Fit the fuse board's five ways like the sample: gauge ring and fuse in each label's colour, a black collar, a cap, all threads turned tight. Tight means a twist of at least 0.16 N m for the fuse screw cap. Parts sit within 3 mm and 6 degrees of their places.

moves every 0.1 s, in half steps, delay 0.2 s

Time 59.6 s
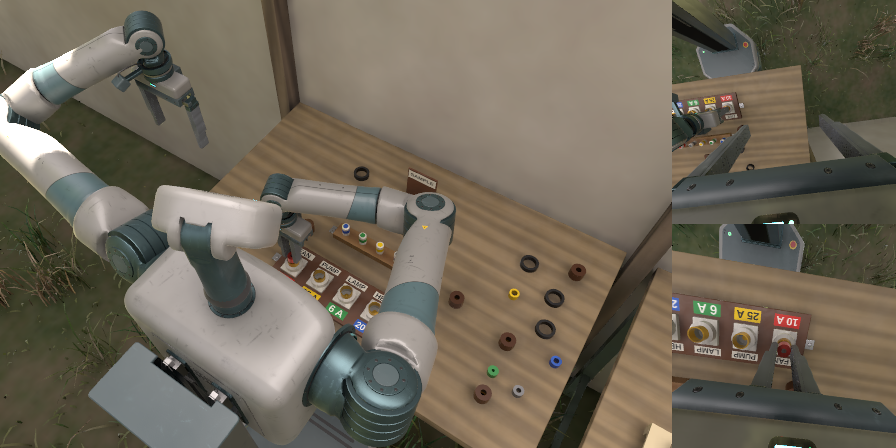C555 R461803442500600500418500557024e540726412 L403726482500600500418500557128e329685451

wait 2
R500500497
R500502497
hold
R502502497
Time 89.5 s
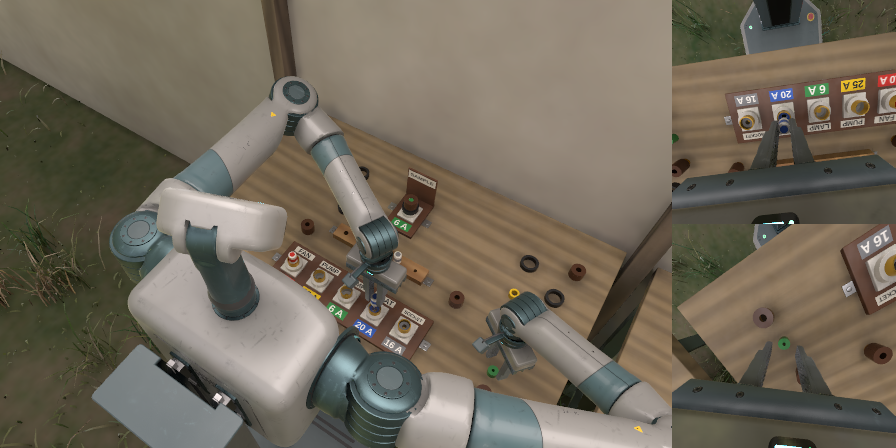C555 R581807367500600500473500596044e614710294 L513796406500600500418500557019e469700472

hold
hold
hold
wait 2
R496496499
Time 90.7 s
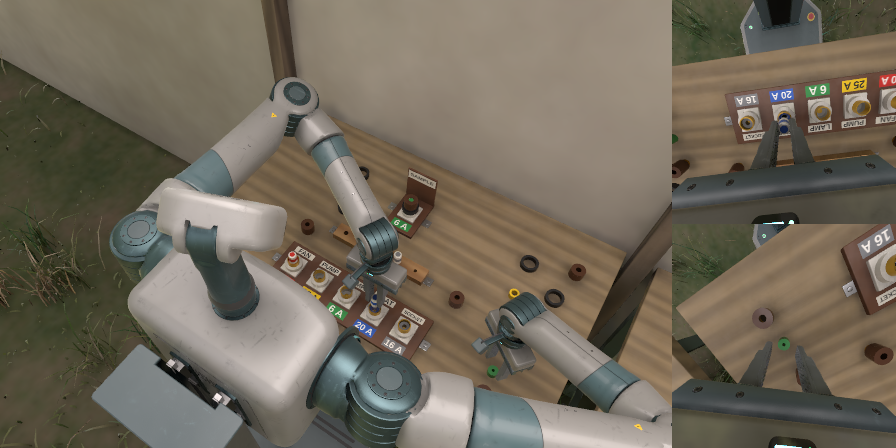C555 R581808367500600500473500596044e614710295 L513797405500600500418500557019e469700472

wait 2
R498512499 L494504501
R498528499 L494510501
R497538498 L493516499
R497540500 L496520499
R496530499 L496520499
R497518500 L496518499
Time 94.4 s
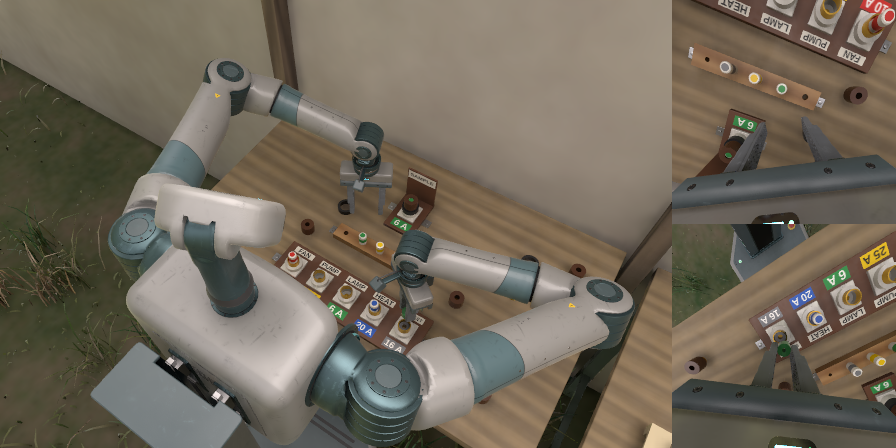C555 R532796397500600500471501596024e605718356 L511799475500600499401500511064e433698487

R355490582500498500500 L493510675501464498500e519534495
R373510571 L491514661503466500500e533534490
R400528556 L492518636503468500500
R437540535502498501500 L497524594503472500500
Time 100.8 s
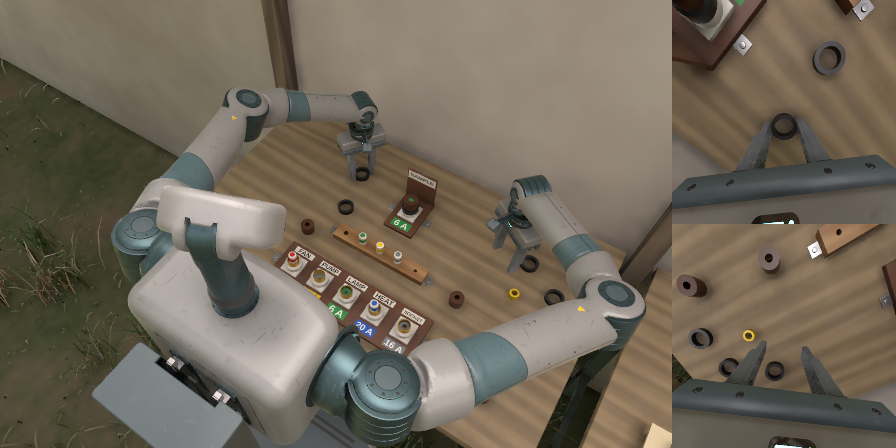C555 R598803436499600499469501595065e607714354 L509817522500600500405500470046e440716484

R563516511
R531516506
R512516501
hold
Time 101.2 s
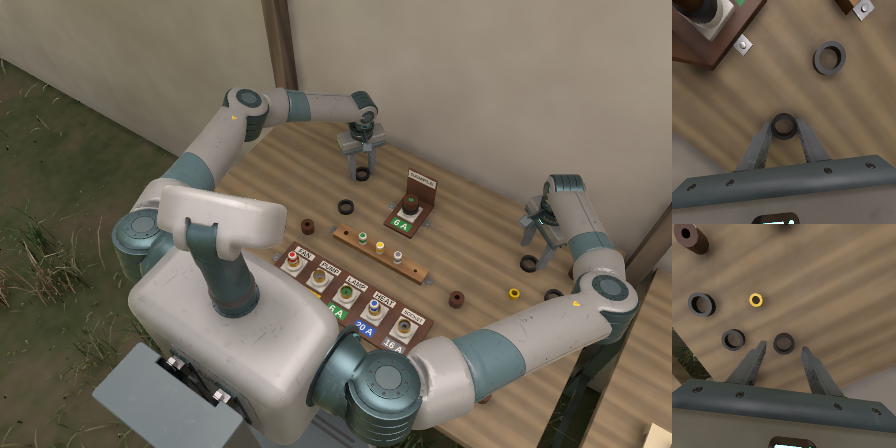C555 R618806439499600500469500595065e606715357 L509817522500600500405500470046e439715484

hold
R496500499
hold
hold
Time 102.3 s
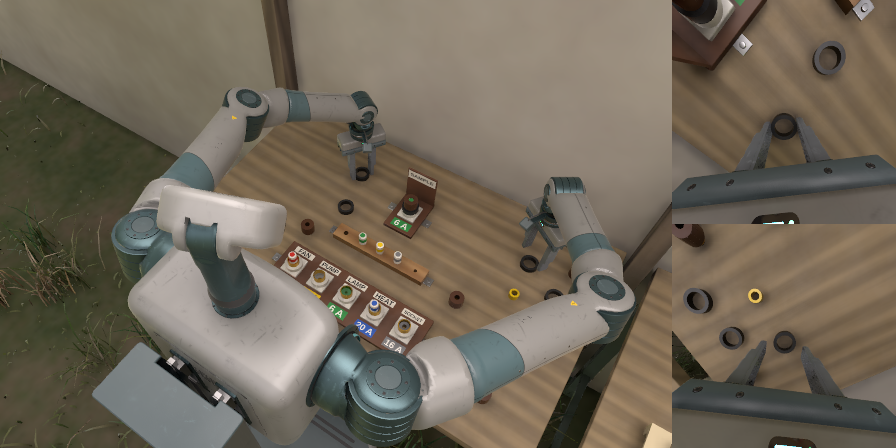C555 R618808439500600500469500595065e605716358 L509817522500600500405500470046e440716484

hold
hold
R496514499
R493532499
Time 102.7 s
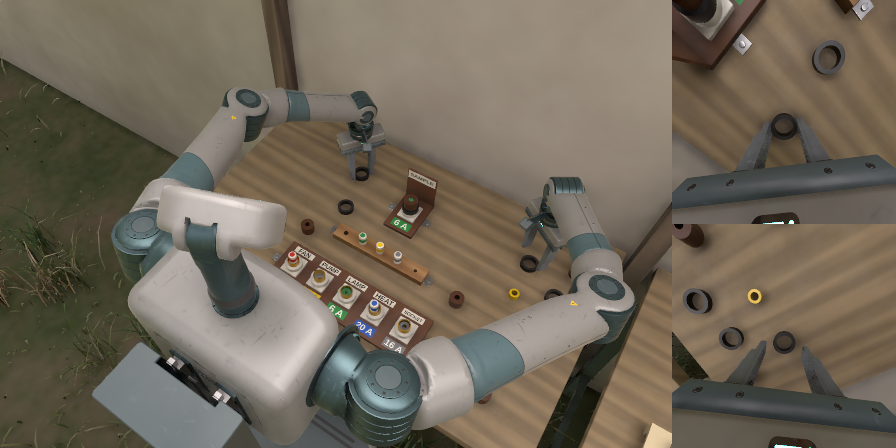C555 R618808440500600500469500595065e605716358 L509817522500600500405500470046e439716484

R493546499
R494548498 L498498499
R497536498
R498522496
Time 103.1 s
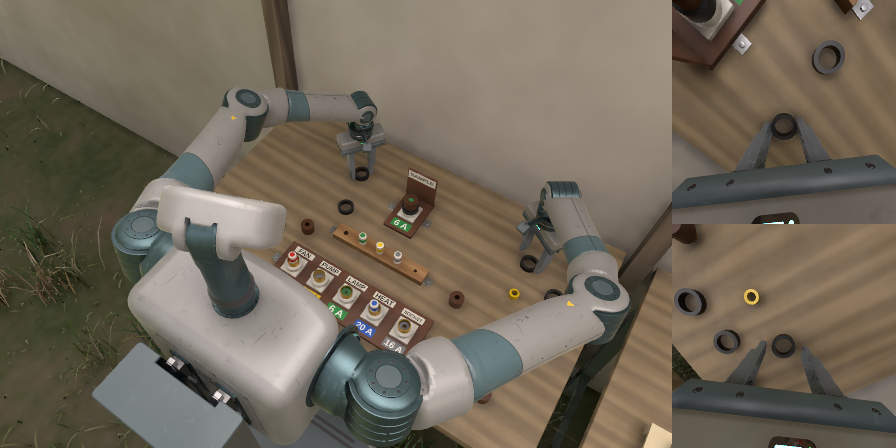C555 R617812440500600500469500595065e604719359 L509817522500600500405500470046e439716484

R498508499
hold
hold
hold
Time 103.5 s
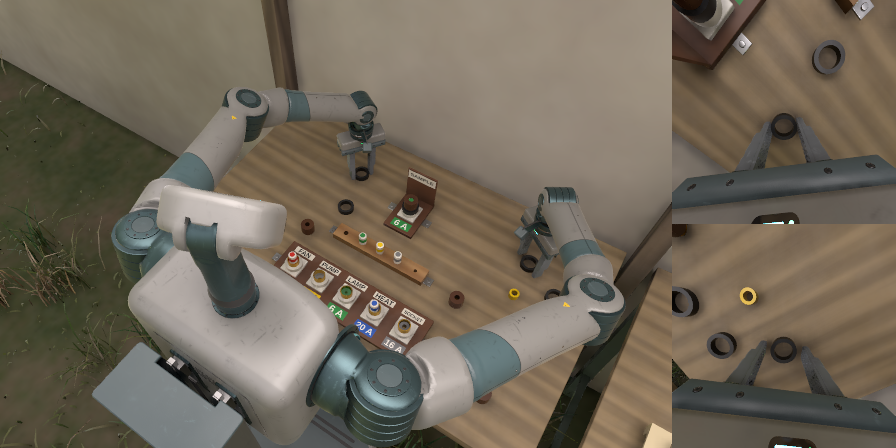C555 R617817440500600500469500595065e603722359 L509817522500600500405500470046e439716484

R498498499500500500460
R498498499500500500460
R498498499500500500460
R497498498500500500490
R492484497500500500490 L495484493e504490501
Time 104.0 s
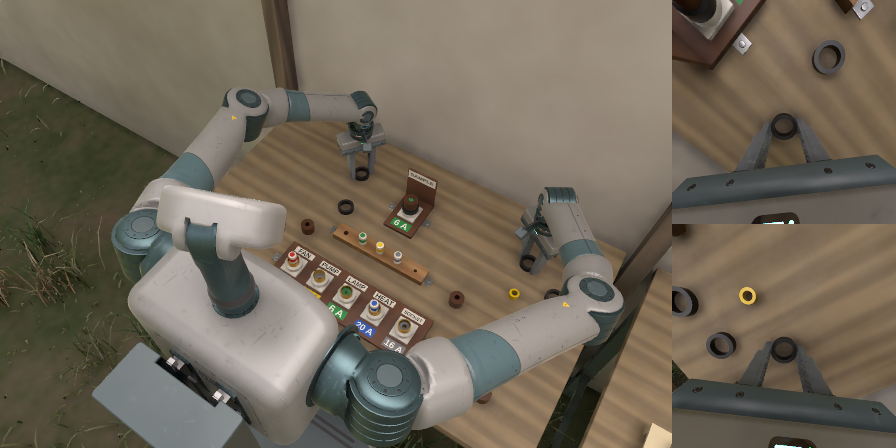C555 R617817440500600500469500595045e603722359 L509817522500600500405500470046e439716484

R485458493500500500490 L491460488e494472508
R463438486 L479438468e464452517
R427430473 L459430435e436438523
R390436462 L441434403
R362450453e519474466 L425448378
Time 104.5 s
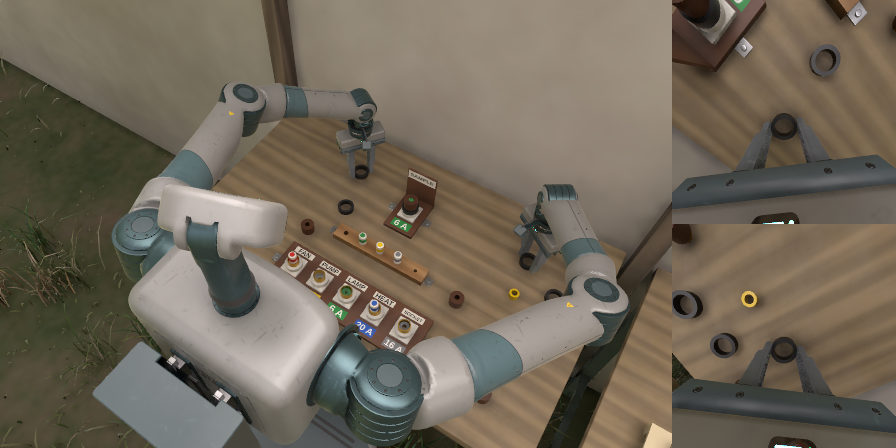C555 R616813439500600500469500595045e604719358 L508813521500600500405500470046e437711485

R343464448e513480477 L416462361
R335474445 L411470351
R331478444 L409476347
R330480441 L409476347e422476502
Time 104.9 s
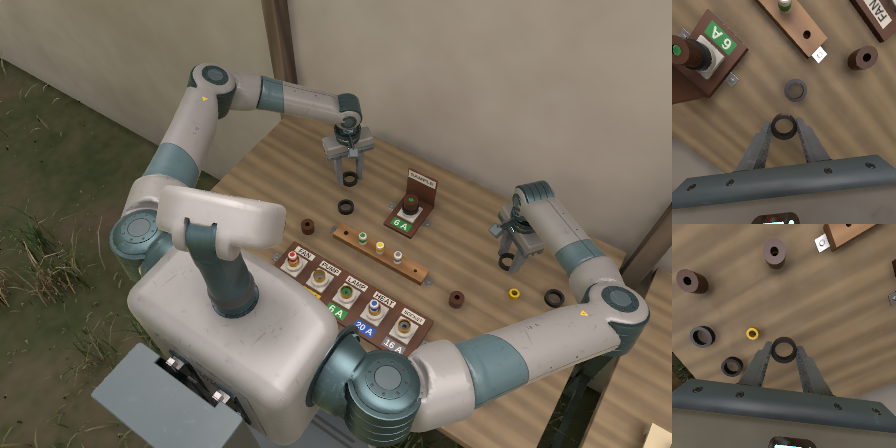C555 R597804433501600501469500595045e608714351 L498804504500600501405501470046e421701489

R329480440 L407476346
R328480441 L407476346
R328480441e479512547 L407476346
R329480442e472514559 L409478347
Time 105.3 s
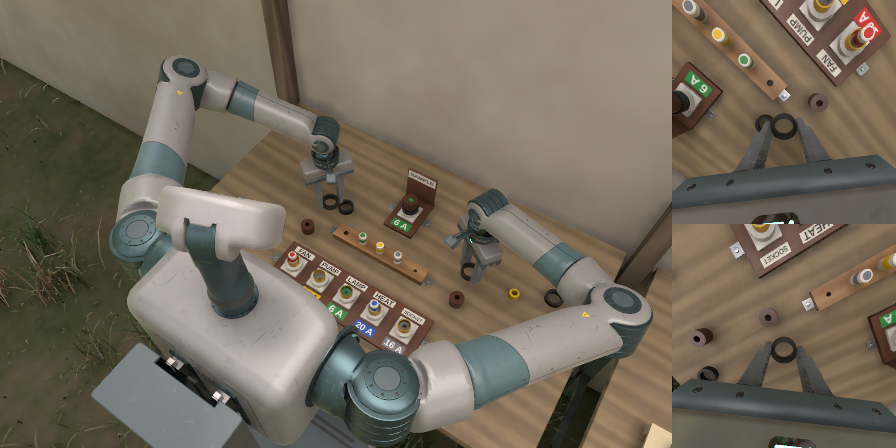C555 R574801426501600501469500595045e608714351 L486801484500600501405501470046e407697489

R330480441e463518570 L412478353
R331480444e454522581 L421480367
R336480443e445524589 L435486388
R351482450 L454496423
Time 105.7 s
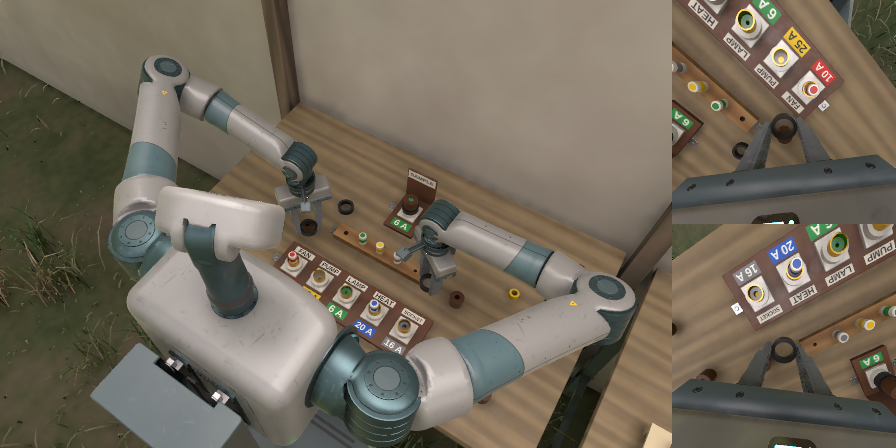C555 R547798417501600501469500595045e605716359 L472797460501600501405501470046e398696489

R376488457 L473508453
R415498469 L487512477
R449508481 L496514489
R476514489
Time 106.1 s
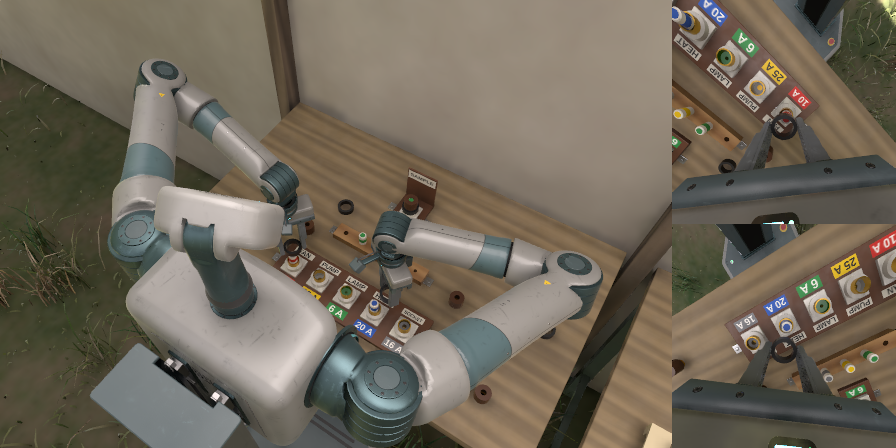C555 R520795408501600500469500595045e596720373 L462796443500600500405500470046e397698488

R491514493
hold
hold
hold
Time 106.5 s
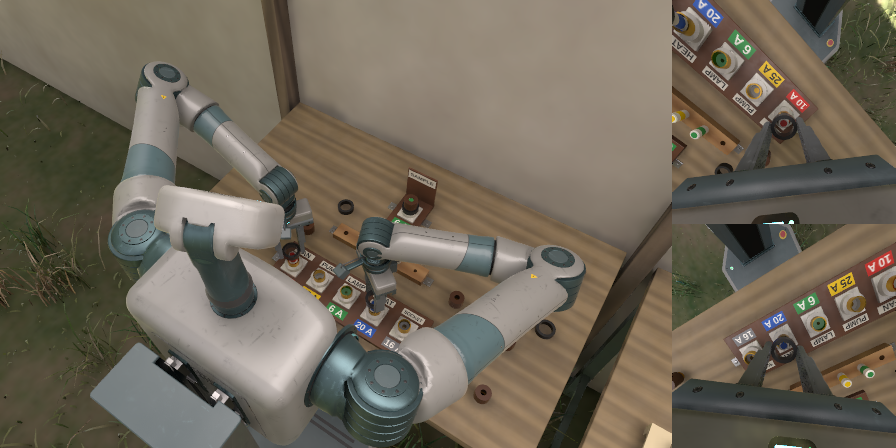C555 R513797406500600500469500595045e592723376 L461798442500600500405500470046e397700488

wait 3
R501500498
R502500497 L502498497
hold
hold
R501498498
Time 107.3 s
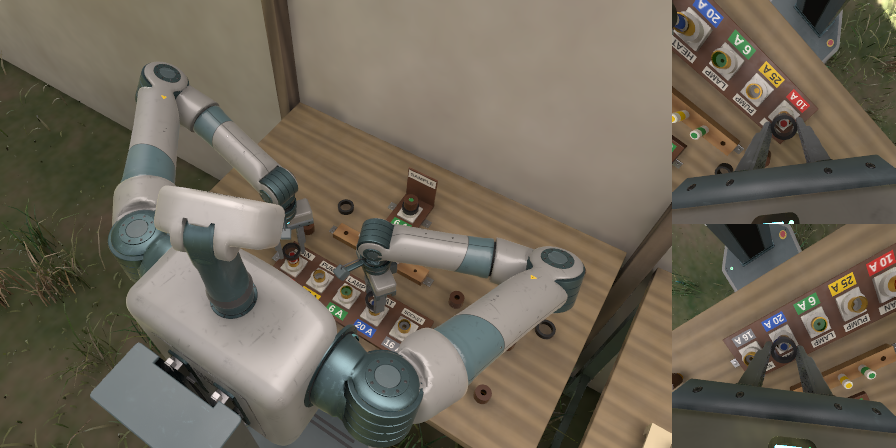C555 R513798406500600500469500595045e592724376 L461798442500600500405500470046e397700488

hold
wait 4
R500508497 L500508497
R500518497 L498518499
R500530497 L498530499
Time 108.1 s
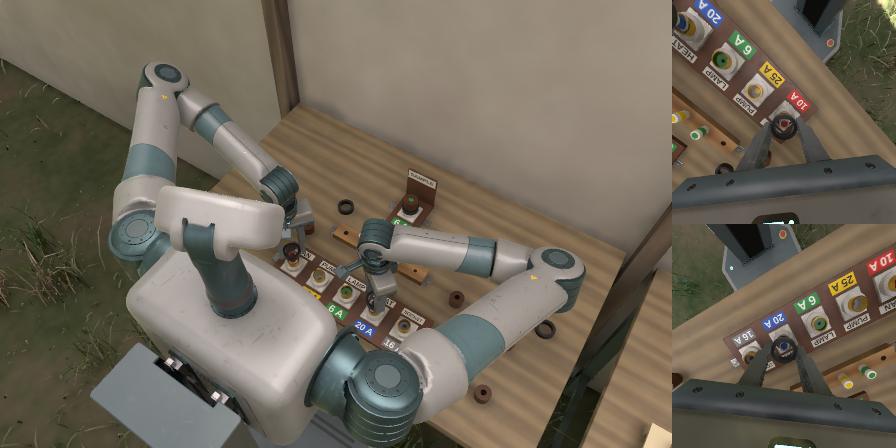C555 R513798406500600500469500595045e592724376 L461798442500600500405500470046e397700488

R500534497 L498534499
R500532497 L500532497
R500526497 L500526497
R500520497 L500520497e506512499
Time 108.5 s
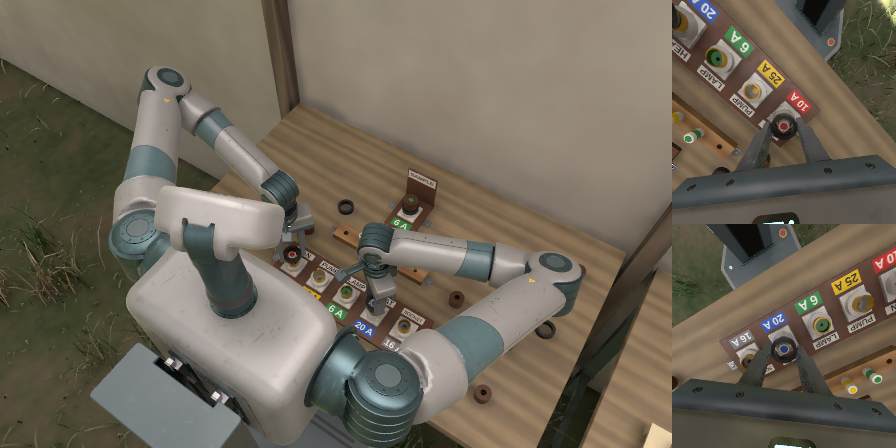C555 R513801406500600500469500595045e592726375 L461802442500600500405500470046e397703488

R500516497 L501516496e506504502
R500510497 L501510496e506500502
Le504502501
hold
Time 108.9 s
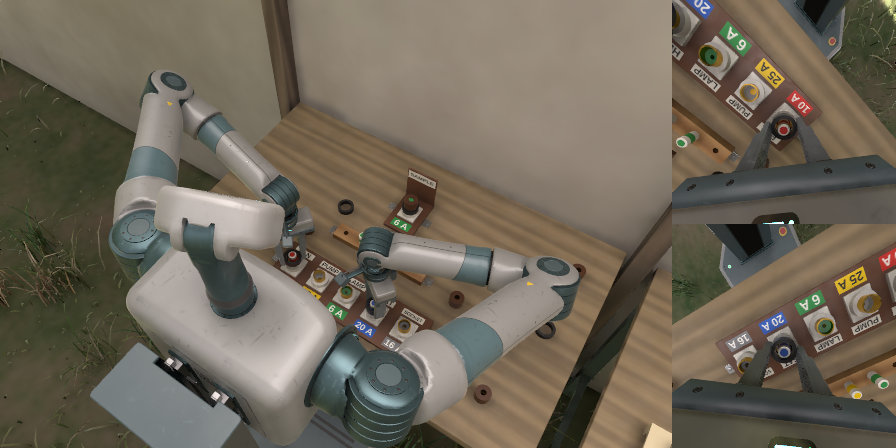C555 R513806406500600500469500595045e591729374 L461806442500600500405500470046e398705488

R500500497
hold
hold
R500508497 L498508499
R500514497 L498516499
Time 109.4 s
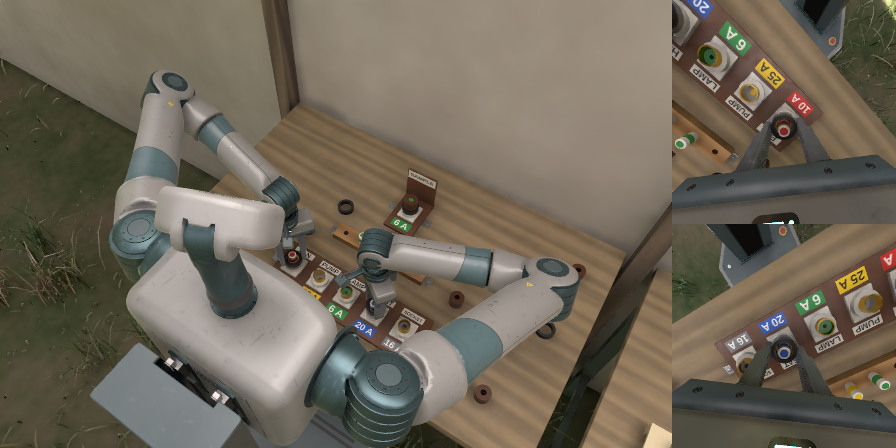C555 R513806406500600500469500595045e591730374 L461806442500600500405500470046e399706488

R500516497 L500516497
R500512497500500500514 L501512498500500500513
hold
hold
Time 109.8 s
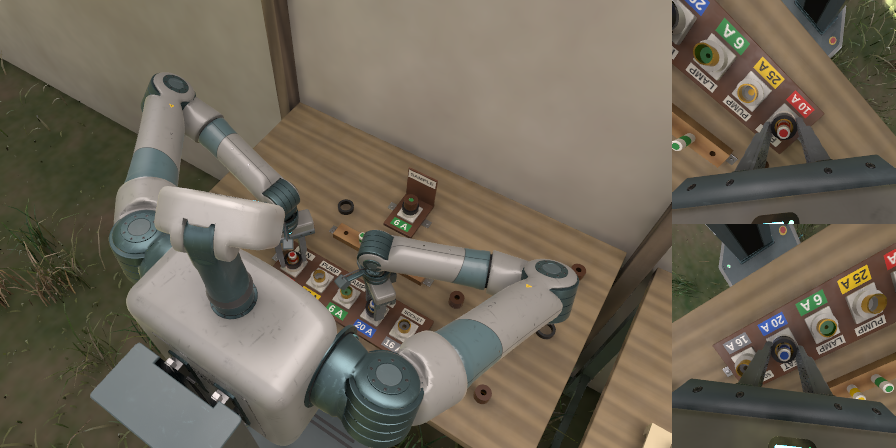C555 R513808406500600500469500595047e591731374 L461809442500600500405500470046e398707488

hold
R501494498 L500494497
R501470498e505476507 L500474497
R502442497500498500500e510456510 L500448497500500500496
R511424496500488500500 L502428504
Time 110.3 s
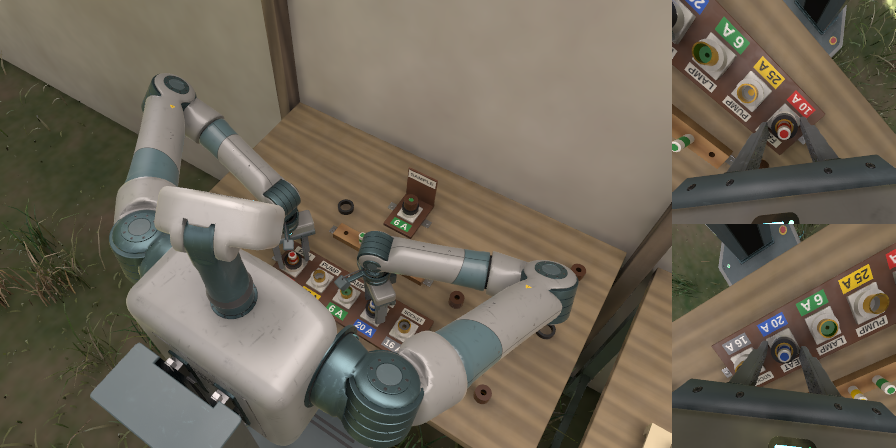C555 R513809406500600500469500595059e591732374 L461809442500600500405500470059e399708488

R529426492500474500496 L508420516
R569448483500450500500 L518442545e487448500
R607474470500426500500 L530472579e492458501
R635496454500408500500e587430375 L536504607
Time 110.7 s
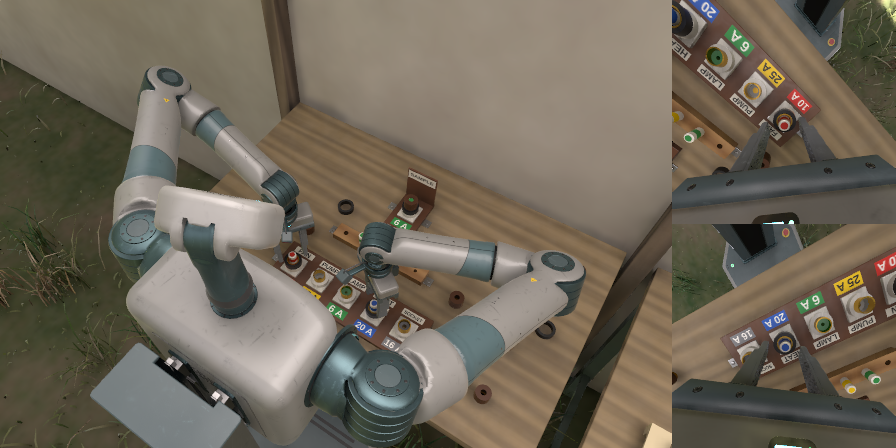C555 R515799406500600500464500593055e593724375 L461800443500600500405500470055e397701488

R649508439500398500500e584428357 L538526621
R645512425500394500500e577430347 L529532612
R637512416500390500500 L522530596
R626512403500386500500 L511526570
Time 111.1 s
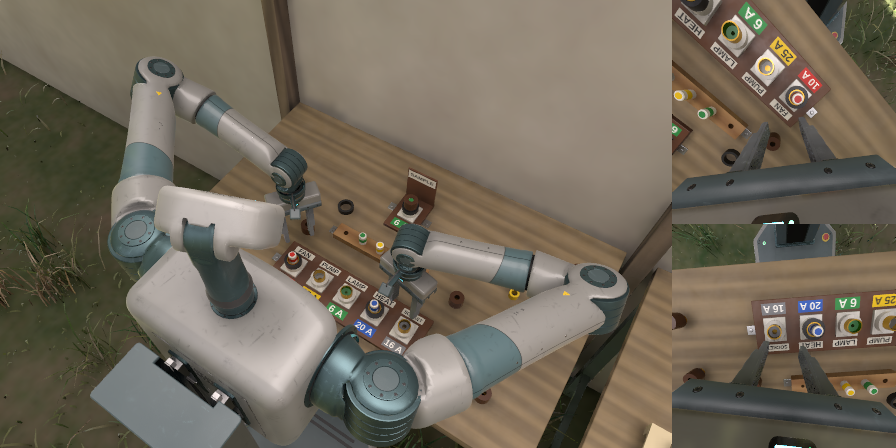C555 R533797400500600500428500569055e605713358 L466798457500600499405499470055e395696488

R615512392500384500500 L507522543
R605514382498384499500 L503522522
R594514370498384499500e514472326 L501518508
R581514360500386497500e502470322 L500514503
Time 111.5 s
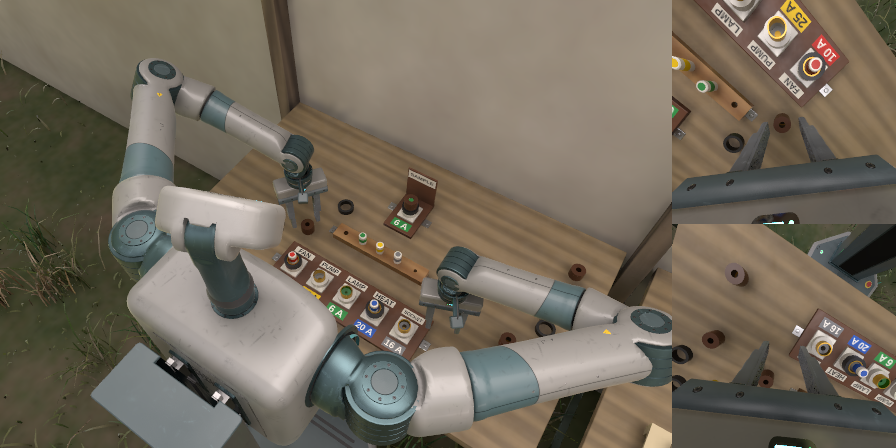C555 R554799386499600500401499516055e615705332 L469803471500600499405499470055e395698488

R563514361501388498500e489482326
R545512371500392500500e480494334
R526516401498402499500e479512377
R515518435498416499500e484516424
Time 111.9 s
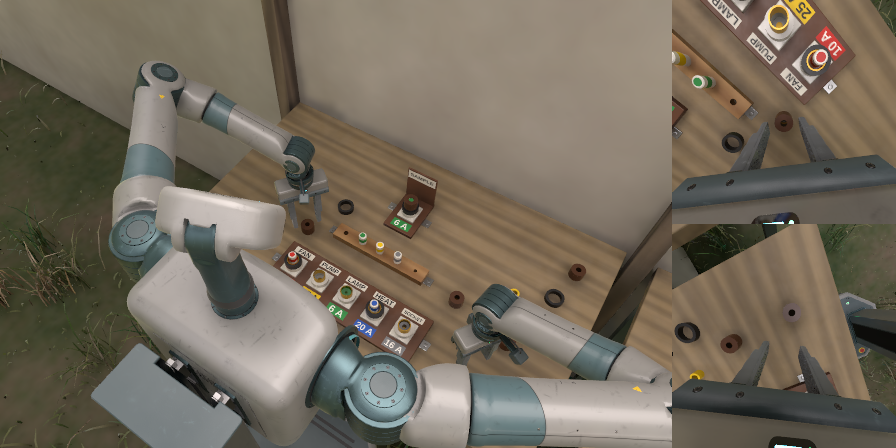C555 R569802365500600500411500455055e616701303 L470806472500600500405500470055e396699488

R506518467498444499500
R503516487
R498510496500488500500
hold
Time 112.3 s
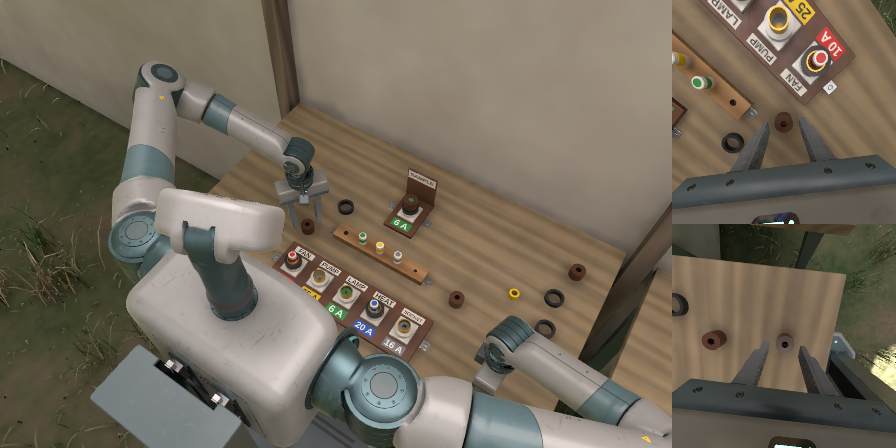C555 R572804353500600500441500419055e613702287 L470806472500600500405500470055e396699488

hold
hold
hold
hold
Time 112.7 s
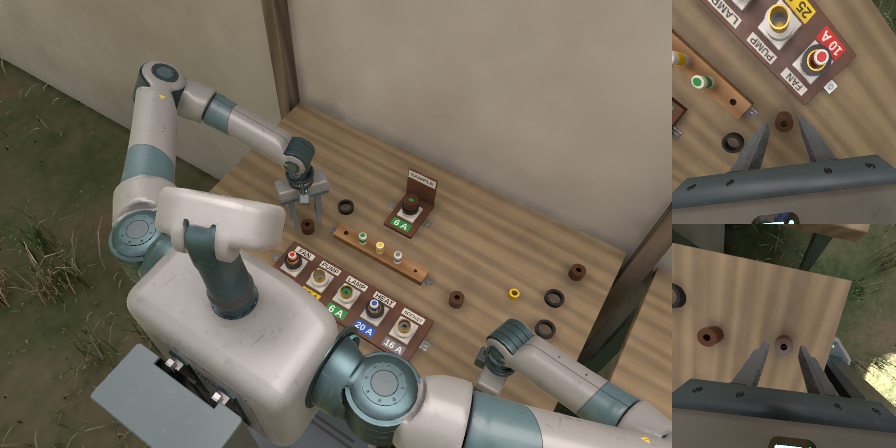C555 R572806352499600500446500416055e613703286 L470806472500600500405500470055e396699488

hold
hold
L496500499
R497498500
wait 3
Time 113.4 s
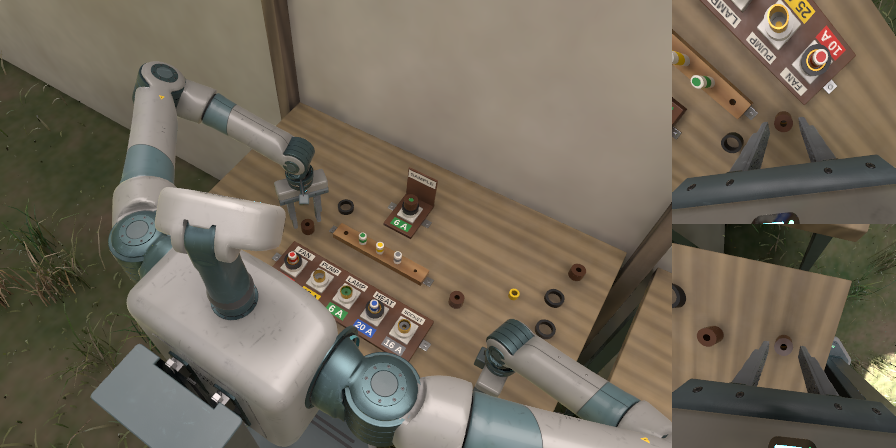C555 R572806352500600500446500416055e613703286 L469806472500600500405500470055e396699488

hold
R497514500 L498514499
R497530500 L498528499
R497542500 L498542499
R497542500 L500542500
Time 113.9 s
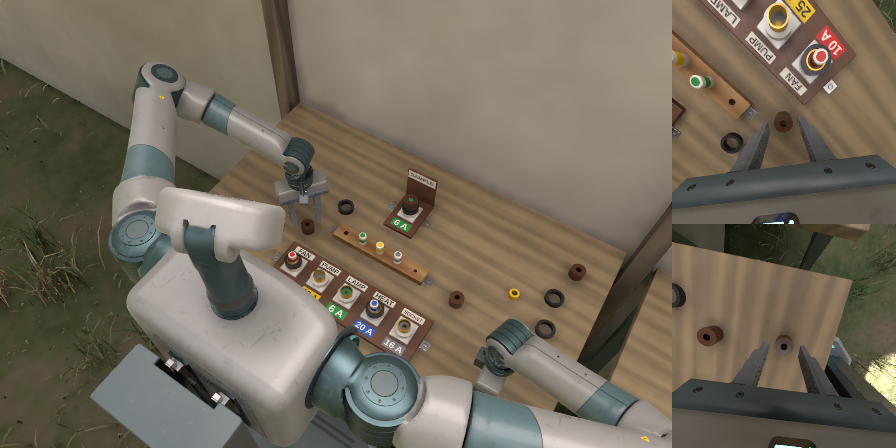C555 R572806352500600500446500416055e613703287 L469806472500600500405500470055e395700488

R499532502 L500532500
R498520499 L498520499
hold
hold
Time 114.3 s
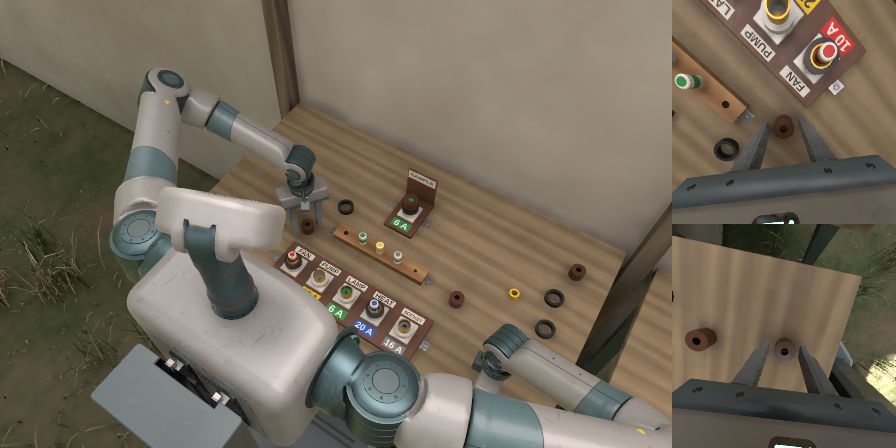C555 R572813353499600500446499416055e613706290 L469813472500600500405500470055e397704488

hold
hold
R498498499500500500460 L498498499500500500460
R498498499500500500460 L498498499500500500460
R498498499500500500460 L498498499500500500460
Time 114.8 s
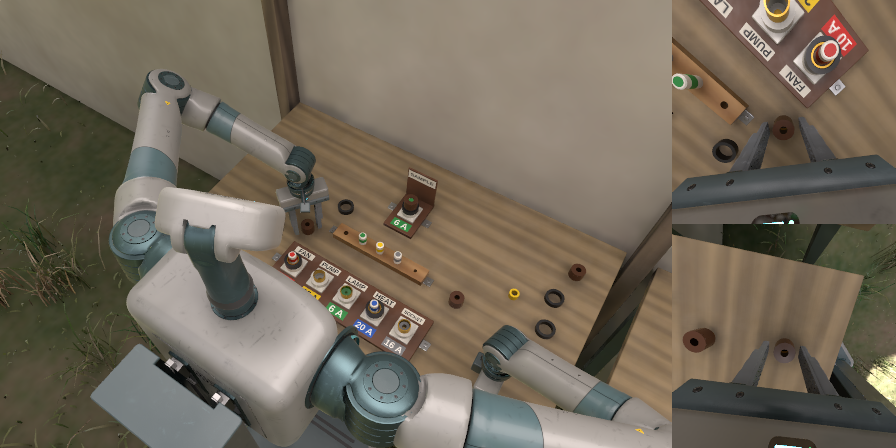C555 R572814353500600500446500416055e613707290 L469814472500600500405500470055e397704488

L498498499500500500490
R497488500500494500500 L497484498500498500490
R498474503501486498500 L496460492500494500490
R495454516501468498500 L492432471501486498500e487462500
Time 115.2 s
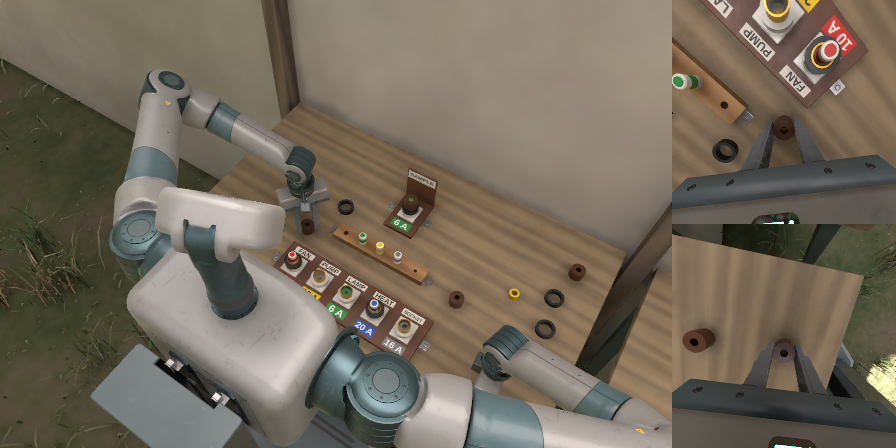C555 R572814353499600500446500416036e613707290 L469814472500600500405500470036e397704488

R490440538501444498500 L488410437500478500500
R481438564498422499500 L480404403500470500500
R471446586498404499500e521466616 L469410377500464500500
R460456603498392499500 L462428374499462502500
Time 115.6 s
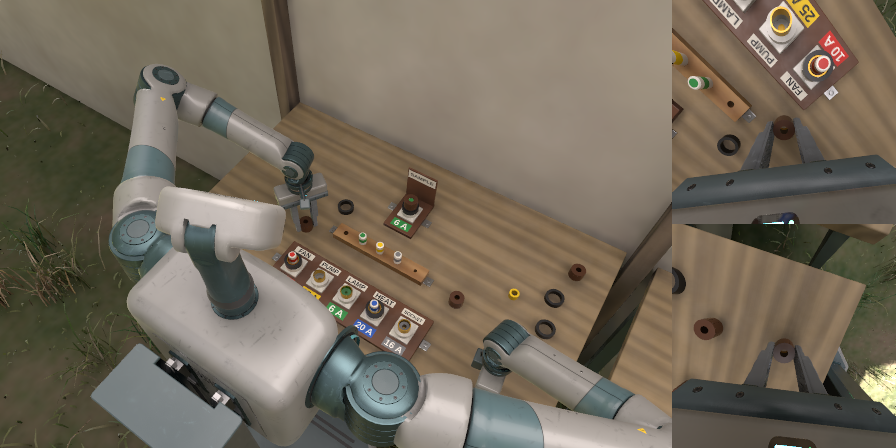C555 R572809355500600501458500409036e614704291 L469806468500600500407500464036e395700488

R449466610500384500500 L459446384499460502500
R438474609500378500500 L465470409499464502500e508502503
R427478603502372501500 L474496439499470502500e508512503
R419480597502368501500 L487512467498478499500e507514501
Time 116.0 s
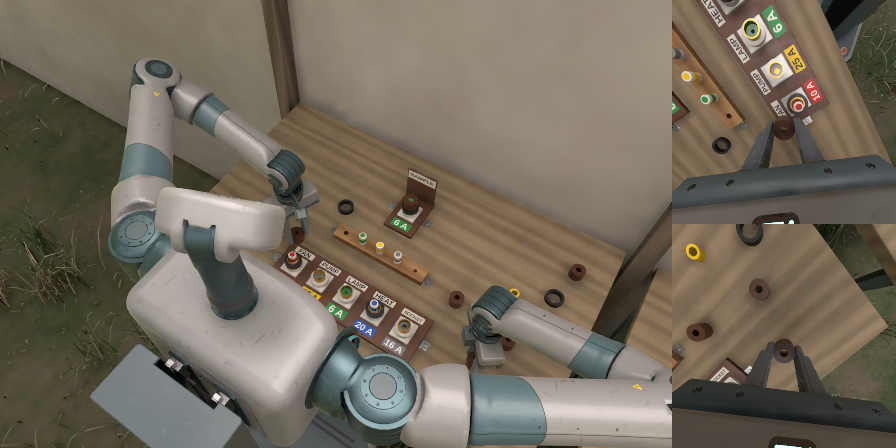C555 R567801370500600500512500401036e616699311 L464793450500600501416500446036e394697488

R414480590502364501500 L494518485e503516500
R407480583500362500500 L497514495
R401480578500362500500 L497506498500498500500
R393482569502362501500e439462653 L497502498
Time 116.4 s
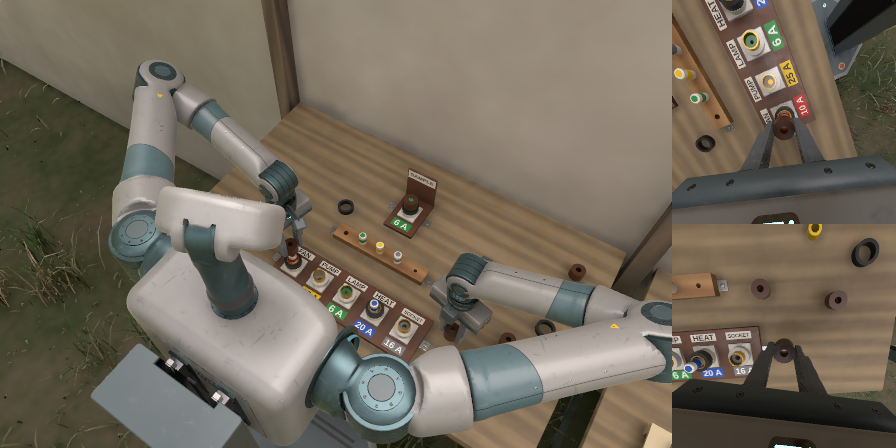C555 R557799384500600500567500426036e614695337 L461793443500600500424500436036e396699488

R389480561502362501500e428464647
R387482551502364501500
R384480544500368500500
R388482537500374500500
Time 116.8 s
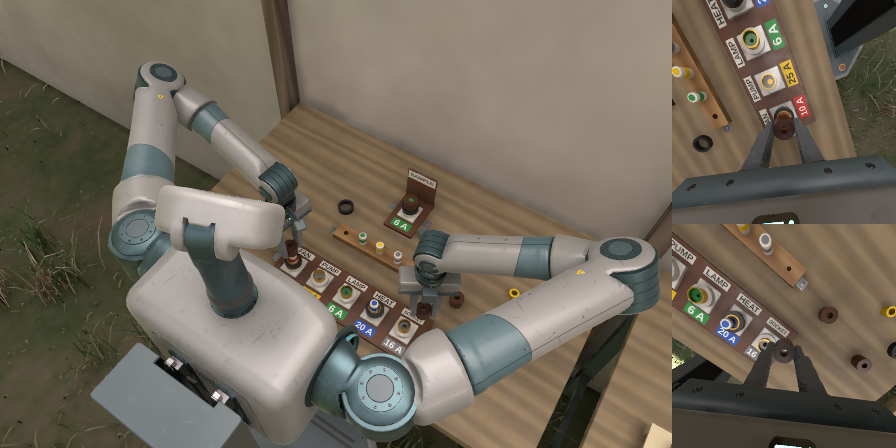C555 R539796397500600500600500502036e605689362 L461795442500600500425500434036e396699488

R398484527500382500500
R415488517500390503500
R439494510500398503500
R460502502499414502500
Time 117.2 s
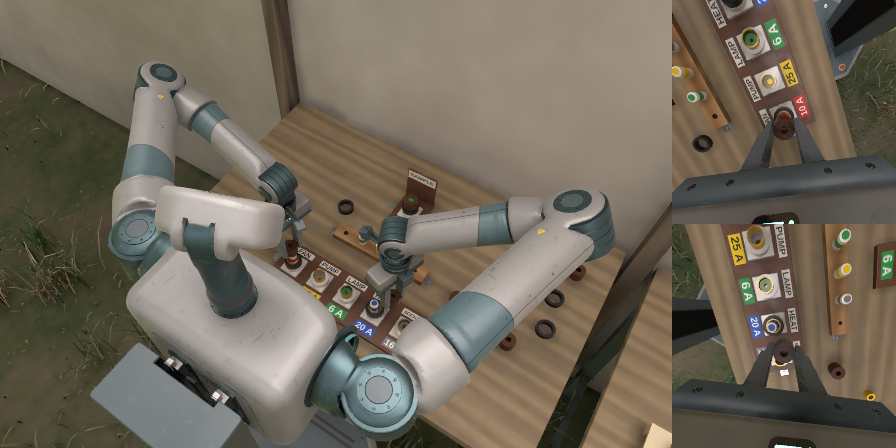C555 R524793404501600500580499560036e592684382 L461795442500600500425500434036e396699488

R480510500500436500500
R491512498500460500500
R498512499500478500500
R500508497
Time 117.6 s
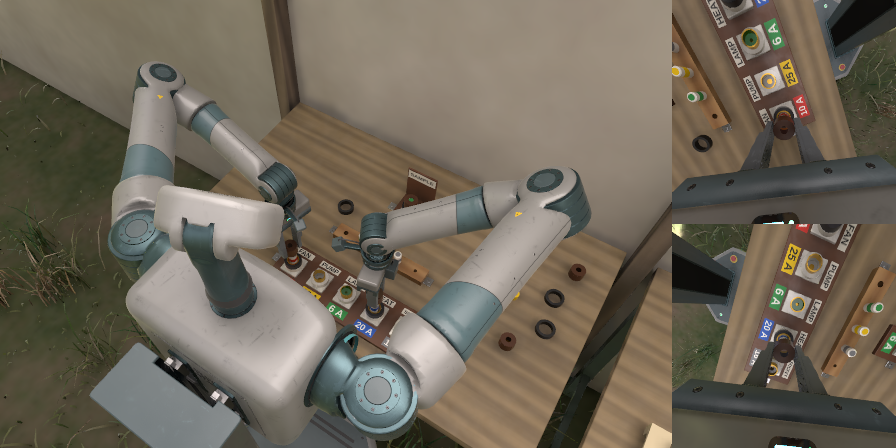C555 R513793406500600500534500594036e584682389 L461795442500600500425500434036e396699488

hold
hold
hold
hold
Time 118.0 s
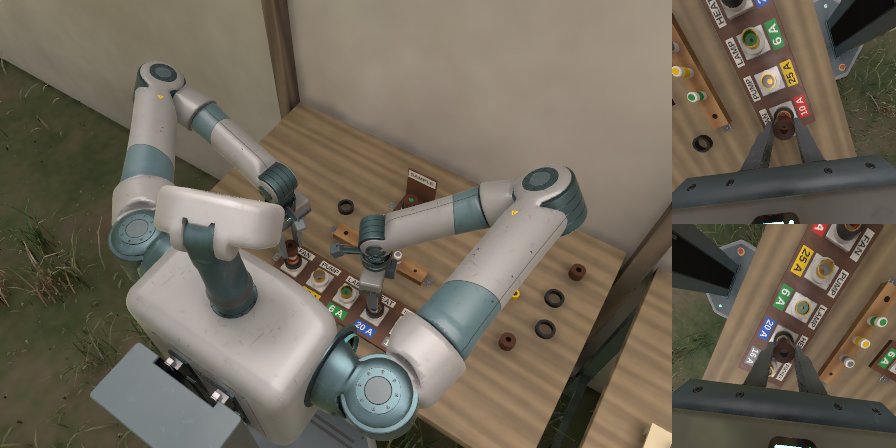C555 R513795406500600500525500597036e583683390 L461795442500600500425500434036e395699488

hold
R501498496 L502498497
R502500494
hold
L501498496
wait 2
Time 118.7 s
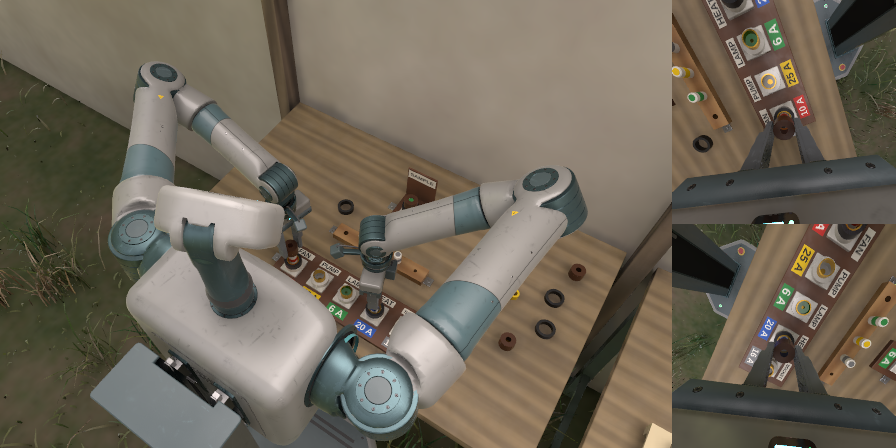C555 R513795406500600500525500597036e583683390 L461795442500600500425500434036e396699488

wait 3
R501500498 L501500498
R501504498 L501504498
R502510497 L500510497
R502516497 L500516497
R500524497 L500524497e497530498
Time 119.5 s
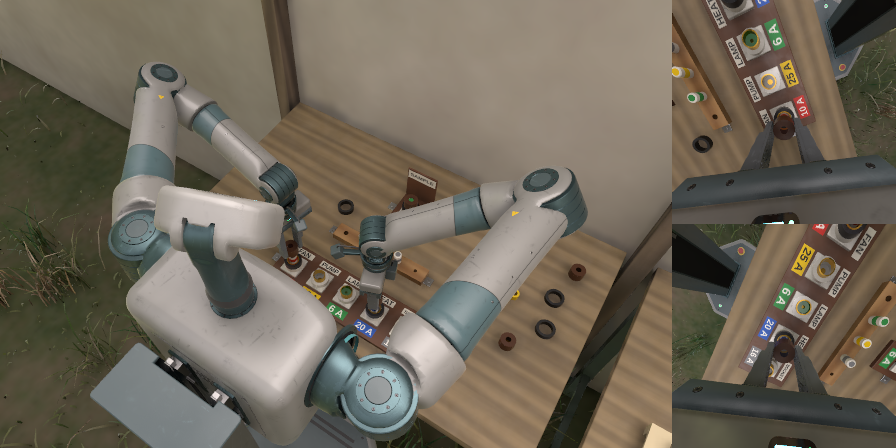C555 R513795406500600500525500597036e584683390 L461795442500600500425500434036e396700488

R500530497 L501530498e494546495
R500530497 L500530497e492548494
R500526497 L500526497e494538495
R500518497 L500518497e500520497
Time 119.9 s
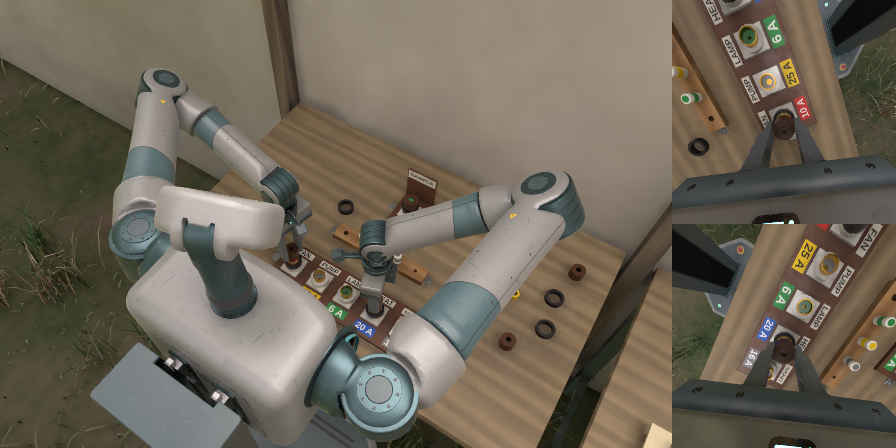C555 R514799406500600500525500597036e584686391 L461799442500600500425500434036e396704488

R500514497 L501512496
L502506497
hold
hold
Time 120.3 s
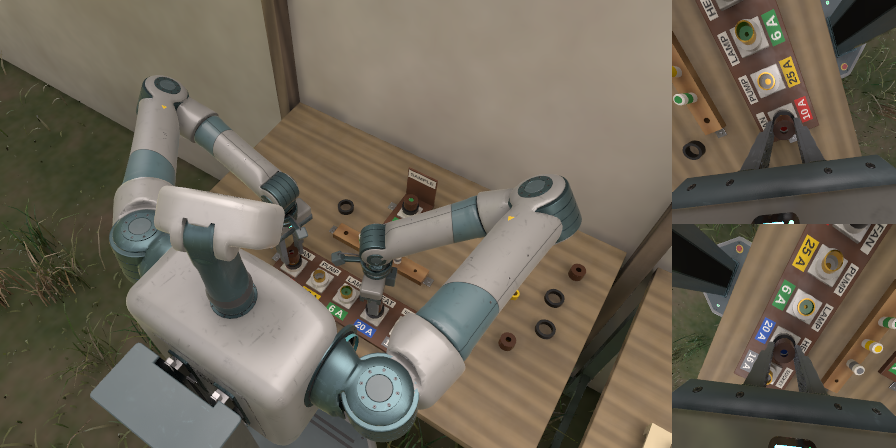C555 R514803406500600500525500597036e583689391 L461803442500600500425500434036e395708487

R500502497502532501500 L500502497500534500500
R500502497502568501500 L500502497500570500500
R500502497500606500500 L500502497500610500500e519472505
R500502497500630500500 L502502497500636500500
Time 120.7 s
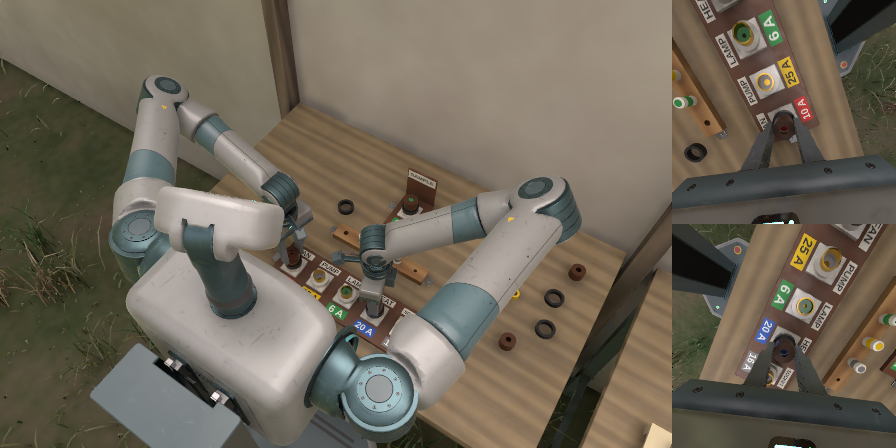C555 R514803405500600500532500595036e583690391 L461803442500600500420500440036e395708488

R500502497501646498500 L502502497501652498500e531456506
R500502497501652498500 L502502497501658498500
R500502497501656498500 L502502497501660498500e535448507
R500502497501656498500 L502502497500662500500
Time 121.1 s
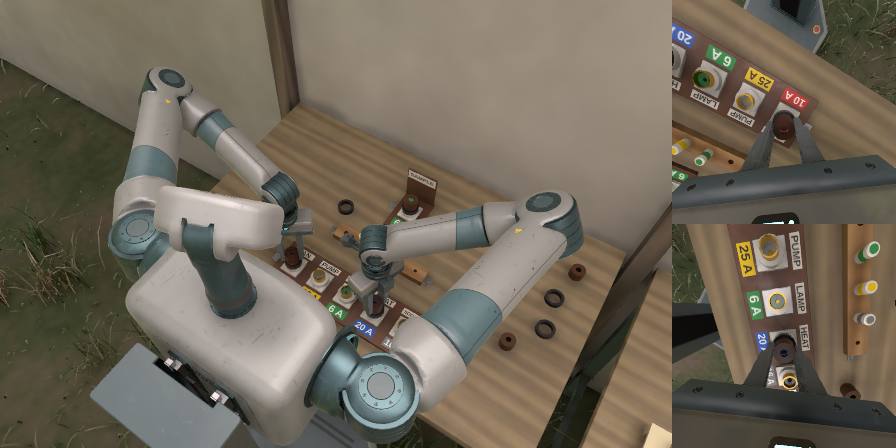C555 R513803405500600500579500562036e587697388 L461803442500600500400500496036e398703488

R500502497501656498500 L502502497500662500500
R498502499501656498500 L502502497500662500500e544448502
R498502499501656498500 L501502496498662499500e546442500
R498502499500656500500 L501502496498662499500
